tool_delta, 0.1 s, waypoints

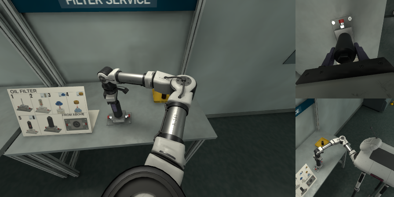R -201 518 464, 0 100 0, 11 0 -99, 58. Base. Head -5 44. Camera 660, 0 70 71, 100 0 0

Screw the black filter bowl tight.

R499501500500501501510 B500500500 E501500
